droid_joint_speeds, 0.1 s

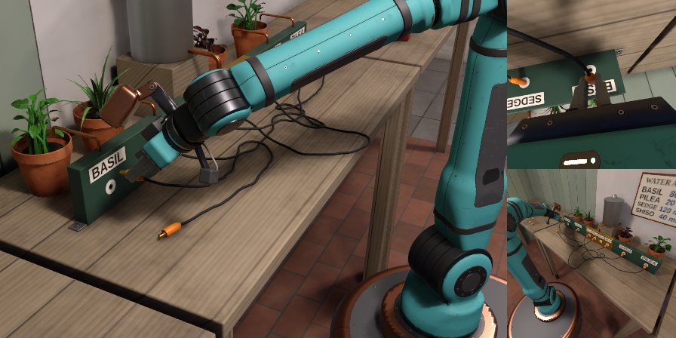R joints -48 -5 115 -45 44 70, 569 403 94, 71 6 -71, -8 100 0, 14. Camera -23 1138 627, 39 -78 -49, -89 -45 1

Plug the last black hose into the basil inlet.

[-0.02, 0.01, -0.01, -0.05, 0.06, 0.12, 1.00]
